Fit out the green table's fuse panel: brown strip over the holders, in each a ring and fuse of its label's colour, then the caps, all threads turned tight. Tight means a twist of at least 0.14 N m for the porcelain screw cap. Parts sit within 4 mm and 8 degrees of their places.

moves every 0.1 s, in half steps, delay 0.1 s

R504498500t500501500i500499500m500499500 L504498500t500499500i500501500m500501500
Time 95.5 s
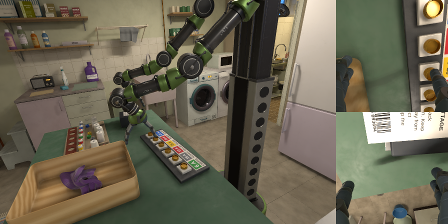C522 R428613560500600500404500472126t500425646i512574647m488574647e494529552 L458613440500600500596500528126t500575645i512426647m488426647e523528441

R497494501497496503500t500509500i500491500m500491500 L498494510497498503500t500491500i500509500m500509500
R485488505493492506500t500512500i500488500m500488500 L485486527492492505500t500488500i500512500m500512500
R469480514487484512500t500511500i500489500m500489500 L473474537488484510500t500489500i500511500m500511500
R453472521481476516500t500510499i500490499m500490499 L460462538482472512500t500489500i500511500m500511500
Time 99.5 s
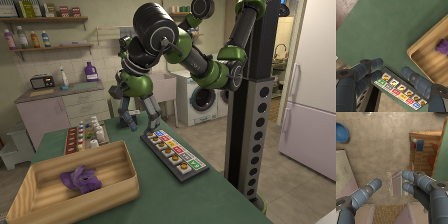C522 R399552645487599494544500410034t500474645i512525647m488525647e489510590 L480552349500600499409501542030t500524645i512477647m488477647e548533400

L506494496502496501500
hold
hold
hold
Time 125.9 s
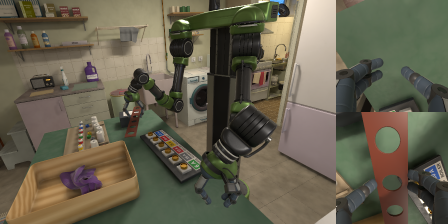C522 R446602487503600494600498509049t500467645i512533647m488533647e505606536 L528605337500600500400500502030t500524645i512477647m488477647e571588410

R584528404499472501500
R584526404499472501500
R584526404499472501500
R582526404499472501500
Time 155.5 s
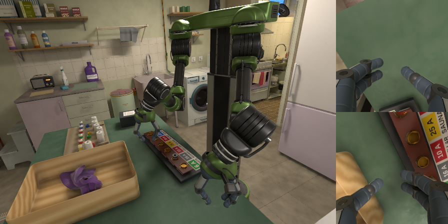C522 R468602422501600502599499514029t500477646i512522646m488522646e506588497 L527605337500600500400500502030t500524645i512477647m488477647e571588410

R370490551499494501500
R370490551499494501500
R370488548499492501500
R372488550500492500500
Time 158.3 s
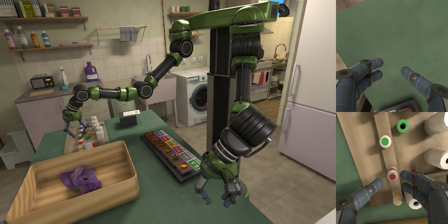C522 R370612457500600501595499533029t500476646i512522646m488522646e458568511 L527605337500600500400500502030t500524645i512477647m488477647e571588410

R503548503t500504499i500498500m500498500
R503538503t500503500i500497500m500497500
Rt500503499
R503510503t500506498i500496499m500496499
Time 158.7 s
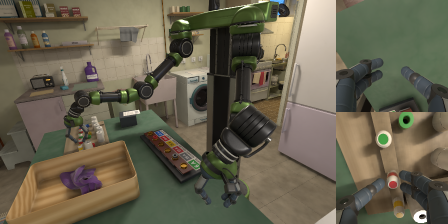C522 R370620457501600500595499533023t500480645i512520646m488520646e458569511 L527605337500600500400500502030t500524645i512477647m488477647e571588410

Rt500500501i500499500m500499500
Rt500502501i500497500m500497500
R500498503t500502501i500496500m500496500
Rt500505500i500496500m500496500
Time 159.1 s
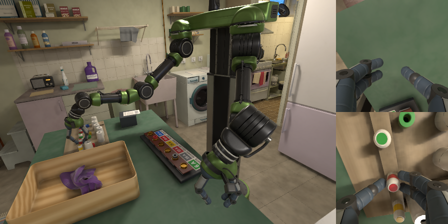C522 R370621457501600500595499533019t500482645i512518646m488518646e459570511 L527605337500600500400500502030t500524645i512477647m488477647e571588410

Rt500503500i500496500m500496500
Rt500501500i500500501m500501500
Rt500504498i500497499m500498499
Rt500508497i500495498m500496498
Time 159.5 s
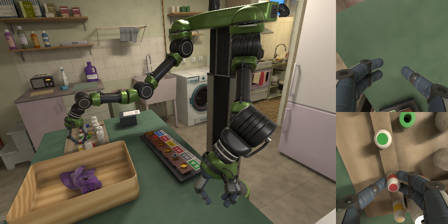C522 R370621457501600500595499533015t500484646i512516647m488516647e459569511 L527605337500600500400500502030t500524645i512477647m488477647e571588410

Rt500510496i500492497m500493498
Rt500508497m500493498
R503494503t500508497i500492497m500493498
R503488503
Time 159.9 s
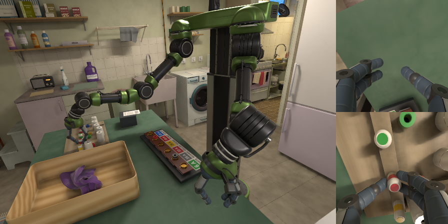C522 R370621457501600500595499533012t500486645i512516647m488515646e459569511 L527605337500600500400500502030t500524645i512477647m488477647e571588410

R504476501
R511464502
R540458501
R575460502
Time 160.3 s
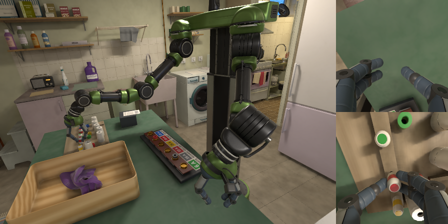C522 R371617457501600500595499533012t500486645i512515647m488515646e459570511 L527605337500600500400500502030t500524645i512477647m488477647e571588410

R612468500
R632476500500498500500
R639482501
R640486499
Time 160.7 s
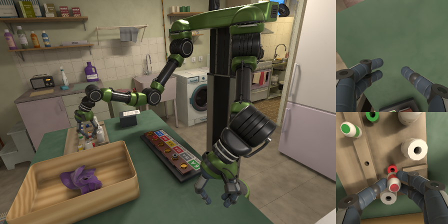C522 R389612457500600500594500533012t500486645i512515647m488515646e469581513 L528605337500600500400500502030t500524645i512477647m488477647e571588410

R640488499501498499500
R643488499
R642488501501498499500
R643488499500498497500
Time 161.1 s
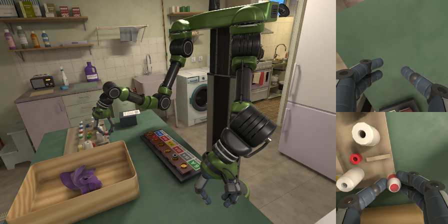C522 R412610456500600500594500534012t500486645i512515647m488515646e483592516 L527605337500600500400500502030t500524645i512477647m488477647e571588410

R642488501
R643488499500498497500
R640488499
R640488499500496500500
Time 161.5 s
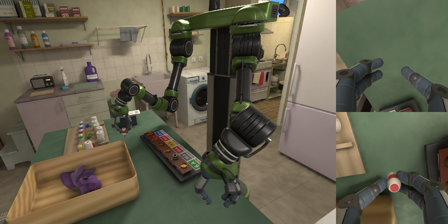C522 R436608456500600500594500535012t500486645i512515647m488515646e495599520 L528605337500600500400500502030t500524645i512477647m488477647e571588410

R640490499
R640492499
R632496500501498499500
R617502500
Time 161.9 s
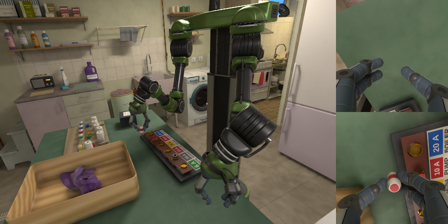C522 R460606455499600499593501537012t500486645i512515647m488515646e506603523 L528605337500600500400500502030t500524645i512477647m488477647e571588410

R586512501
R555518502
R528516502
hold
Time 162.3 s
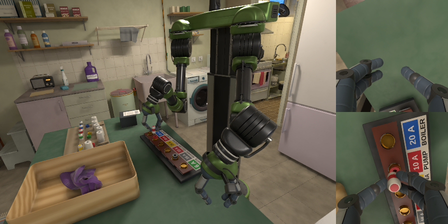C522 R474608455500600500593500537012t500486645i512515647m488515646e513605526 L528605337500600500400500502030t500524645i512477647m488477647e571588410

hold
hold
R497506503501498493500
R494510503504498490500
R494518503
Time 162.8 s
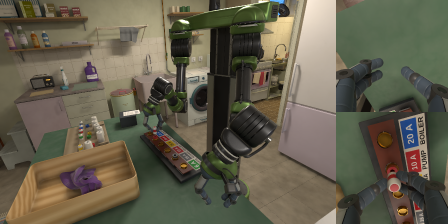C522 R475609455501600500593499537012t500486645i512515647m488515646e513605527 L527605337500600500400500502030t500524645i512477647m488477647e571588410

R497520503
R500520503
R502518504
hold
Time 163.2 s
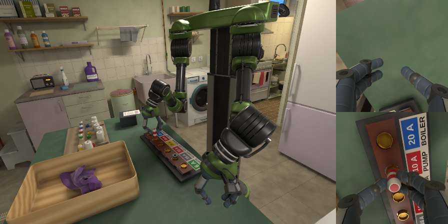C522 R474613455505600502592495538012t500486645i512515647m488515646e513605528 L527605337500600500400500502030t500524645i512477647m488477647e571588410

hold
hold
hold
R500498503t500504499i500496498m500497499
R500496503t500501500i500499500m500499500
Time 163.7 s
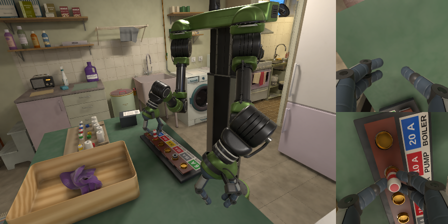C522 R474614455504600502592495538012t500486645i512515647m488515646e513605528 L527605337500600500400500502030t500524645i512477647m488477647e571588410

Rt500498500i500502500m500502500
R500492503t500497500i500503500m500503500
R500480503t500496500i500504500m500504500
R497464503t500495500i500505500m500506500
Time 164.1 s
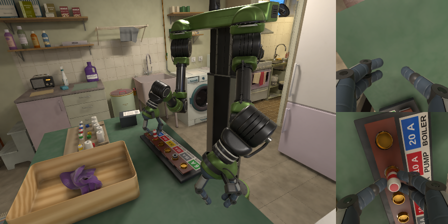C522 R474614455504600502592495538016t500483645i512517647m488516646e513605528 L528605337500600500400500502030t500524645i512477647m488477647e571588410

R487442505t500495500m500504500
R473426508499502499500m500503500
R452430516500510500500
R434448521500520500500t500499500
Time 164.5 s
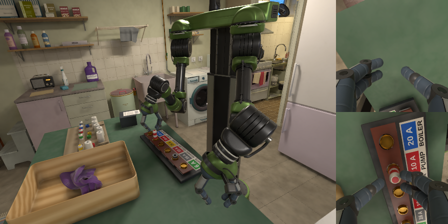C522 R472606456505600502593495538026t500478646i512522647m488521646e511604524 L528605337500600500400500502030t500524645i512477647m488477647e571588410

R410470526501532501500
R393488529501540501500
R381500534501542501500
R374508536500542503500
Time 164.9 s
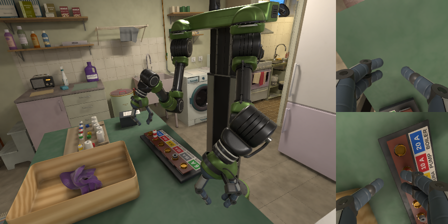C522 R459599459505600501597495523028t500477646i512522647m488522646e504600519 L527605337500600500400500502030t500524645i512477647m488477647e571588410

R373512537500542503500
R371512536500542503500
R371512536500540503500
R371512536500540503500
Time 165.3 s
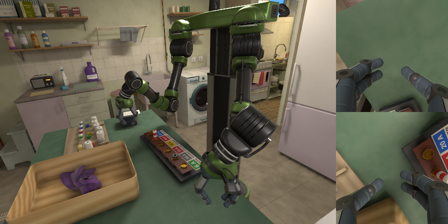C522 R437601465505600501600495498028t500477646i512522647m488522646e494597518 L527605337500600500400500502030t500524645i512477647m488477647e571588410

R370512537500542503500
R370512537502542504500
R370512537502542504500
R371512536500540503500
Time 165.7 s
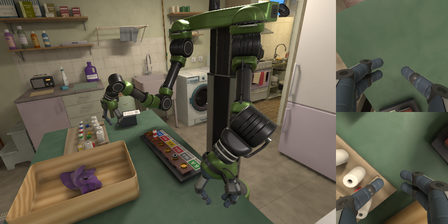C522 R415603470504600500597496474028t500477646i512522647m488522646e483592516 L527605337500600500400500502030t500524645i512477647m488477647e571588410

R373512537500542503500
R374512536499542504500
R378512534500542506500
R385514532502542504500
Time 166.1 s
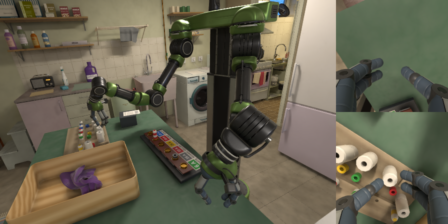C522 R393606476503600500587497452028t500477646i512522647m488522646e471583515 L527605337500600500400500502030t500524645i512477647m488477647e571588410

R399516529500536503500
R415520524500528503500
R438524519500518503500
R461526513
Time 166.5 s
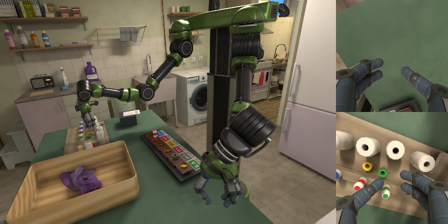C522 R375609481502600500575499434028t500477646i512522647m488522646e459572514 L527605337500600500400500502030t500524645i512477647m488477647e571588410

R482518508
R494508503499500501500
hold
hold
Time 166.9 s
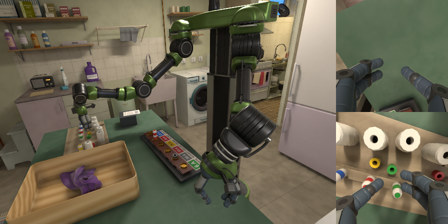C522 R369612482501600500572499431028t500477646i512522647m488522646e455568514 L527605337500600500400500502030t500524645i512477647m488477647e571588410

hold
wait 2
R504498501
hold
hold
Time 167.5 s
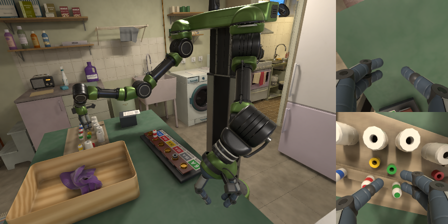C522 R370612482501600500572499431028t500477646i512522647m488522646e456568514 L527605337500600500400500502030t500524645i512477647m488477647e571588410

hold
R502516504
R503534506
R503556506
R502564504
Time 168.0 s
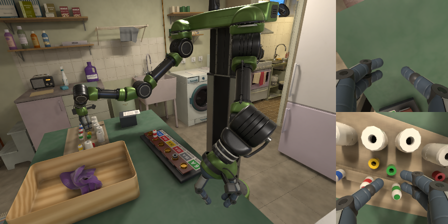C522 R370615482501600500572499431028t500477646i512522647m488522646e456569514 L527605337500600500400500502030t500524645i512477647m488477647e571588410

R503560503
R503546503t500501500i500499500
R502526504t500504499i500496499m500497499
Rt500501500i500499500m500500501
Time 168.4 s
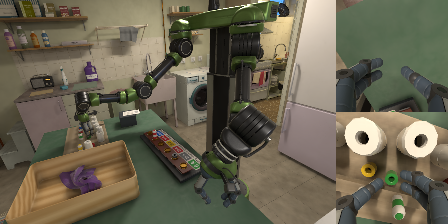C522 R370625482501600500572499431028t500477646i512522647m488522646e457570514 L527605337500600500400500502030t500524645i512477647m488477647e571588410

Rm500499500
hold
Rt500505500i500495500m500495500
Rt500505500
Rt500505500i500495500m500495500
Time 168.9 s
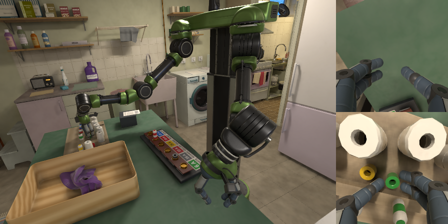C522 R370626482501600500572499431024t500479645i512520647m488520647e457570515 L527605337500600500400500502030t500524645i512477647m488477647e571588410

Rt500500499i500499500m500495500
Rt500501499i500498499m500499499
Rt500505498i500496498m500497498
Rt500509497i500494498m500496498
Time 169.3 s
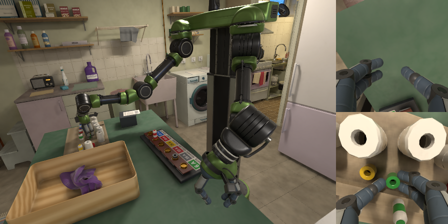C522 R370626482501600500572499431018t500481645i512517647m488516647e457570515 L527605337500600500400500502030t500524645i512477647m488477647e571588410

Rt500508498i500495499
R500490503
R500474503
R501448501i500494498m500495499
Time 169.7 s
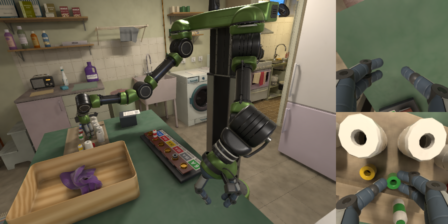C522 R370626482501600500572499431016t500484645i512517647m488516646e457570515 L527605337500600500400500502030t500524645i512477647m488477647e571588410

R506420500
R515406495
R529410486500498500500
R543428477500488500500i500494498
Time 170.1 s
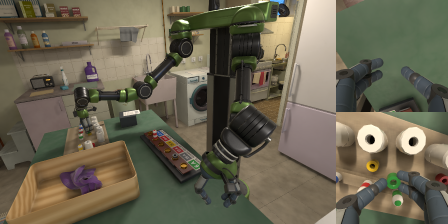C522 R370615482501600500572499431016t500484645i512517647m488516647e457570514 L527605337500600500400500502030t500524645i512477647m488477647e571588410

R553448470500474500500t500507498i500493498m500494498
R561464467500462500500t500508497i500492497m500493497
R569474461500456500500
R578482458500454500500
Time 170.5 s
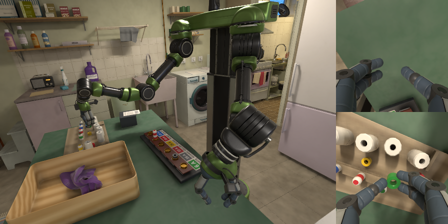C522 R378605477500600500580500440015t500484645i512516647m488516646e461574513 L527605337500600500400500502030t500524645i512477647m488477647e571588410

R585488450500454500500i500493498m500494498
R589492449499454499500
R592492446499454499500
R592492446499454499500
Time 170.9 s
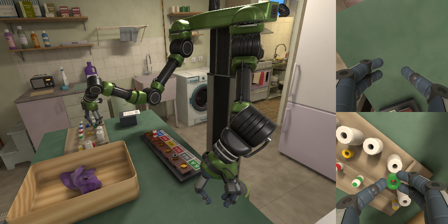C522 R392602469500600500593500463015t500484645i512516646m488516646e470581512 L527605337500600500400500502030t500524645i512477647m488477647e571588410

R592492446500454500500
R593492447500454500500
R593492447500452500500
R593492447499452499500
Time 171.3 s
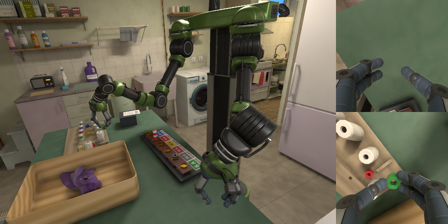C522 R407601459500600500599500490015t500484645i512516647m488516646e479587511 L527605337500600500400500502030t500524645i512477647m488477647e571588410

R592492446499452499500
R592492446499454499500
R592492446500454500500
R592492446500456500500
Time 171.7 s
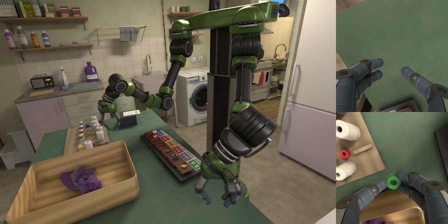C522 R423600450500600500598500518015t500484645i512516647m488516646e487590510 L528605337500600500400500502030t500524645i512477647m488477647e571588410

R593492447500458500500
R596492444499472499500
R603490440499492499500
R611490434499512499500
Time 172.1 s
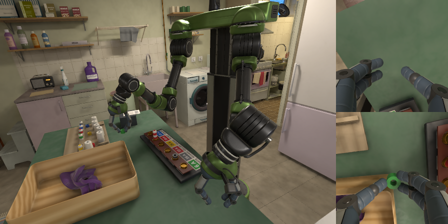C522 R439599440500600500591500541015t500484645i512516647m488516646e493592507 L528605337500600500400500502030t500524645i512477647m488477647e571588410

R616490431500522500500
R619490431500524500500
R619490431500524500500
R619488431499524499500
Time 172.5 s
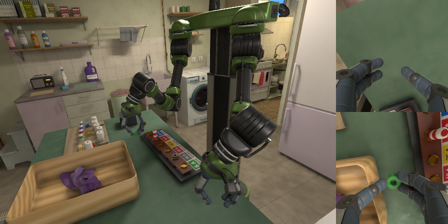C522 R458598428500600500594500533015t500484645i512516647m488516646e501590501 L528605337500600500400500502030t500524645i512477647m488477647e571588410

R619488431499526499500
R619488431500526497500
R619490431501524499500
R618492429500524500500
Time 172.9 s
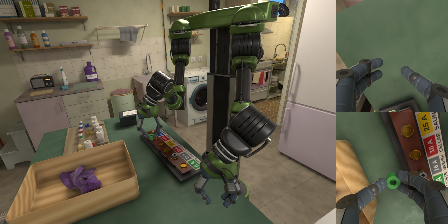C522 R478596416500600499598500518015t500484645i512516647m488516646e510585492 L527605337500600500400500502030t500524645i512477647m488477647e571588410

R618496429500526500500
R614514434499526499500
R604540441499522499500
R580568455499516499500
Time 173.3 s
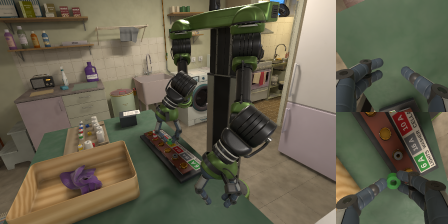C522 R498596403500600500600500504015t500484645i512516647m488516646e519577482 L528605337500600500400500502030t500524645i512477647m488477647e571588410

R550588473
R522590491
R506574500500500500500
R500548503
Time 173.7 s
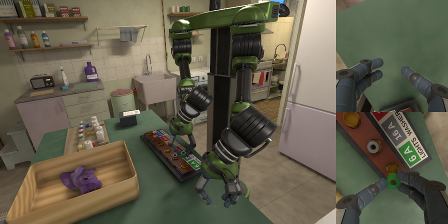C522 R508609397501600500600499497015t500484645i512516647m488516646e524575480 L528605337500600500400500502030t500524645i512477647m488477647e571588410

R500524503
hold
hold
hold
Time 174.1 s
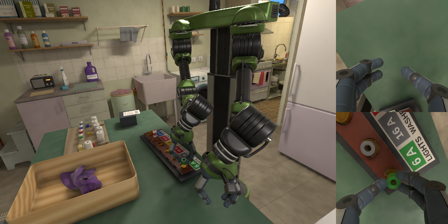C522 R508616397501600500600499497015t500484645i512516647m488516646e524576482 L527605337500600500400500502030t500524645i512477647m488477647e571588410

hold
hold
hold
R499496504
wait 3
R499506504501500499500
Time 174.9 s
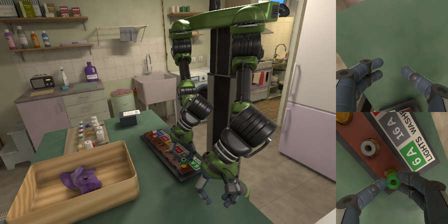C522 R508615397501600500600499497015t500484645i512516647m488516646e524576482 L528605337500600500400500502030t500524645i512477647m488477647e571588410

R497512503504500496500
R497516503
R499512501
R500512503
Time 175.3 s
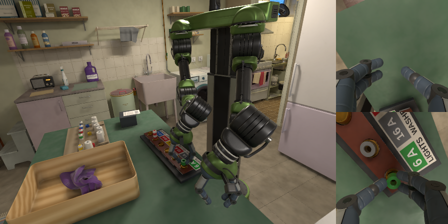C522 R508617397502600502600498497015t500484645i512516647m488516646e523575481 L528605337500600500400500502030t500524645i512477647m488477647e571588410

R500512503
hold
hold
R500500503t500507498i500492497
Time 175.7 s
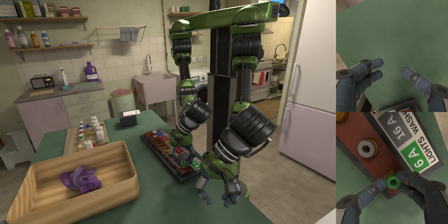C522 R508619397503600502600497497015t500484645i512516647m488516646e523576481 L528605337500600500400500502030t500524645i512477647m488477647e571588410

hold
hold
Rt500504499i500496499m500497499
Rt500501500i500500501m500500501
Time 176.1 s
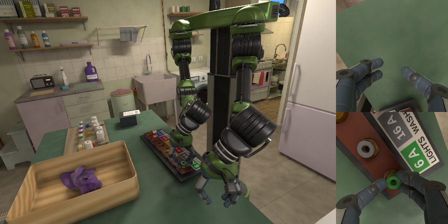C522 R508619397503600502600497497015t500484645i512516646m488516646e523576481 L528605337500600500400500502030t500524645i512477647m488477647e571588410

Rt500499500i500502500m500502500
Rt500498500i500503500m500503500
Rt500496499i500504499m500504499
Rm500504500
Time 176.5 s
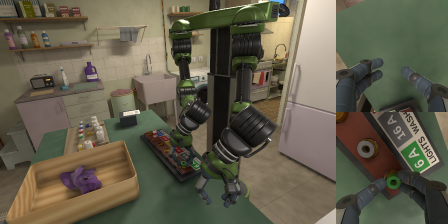C522 R508620397503600502600497497019t500482645i512518647m488518647e523576481 L527605337500600500400500502030t500524645i512477647m488477647e571588410

Ri500503500m500502500
Rt500498500m500502500
Rt500498501m500501500
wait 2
R499482504
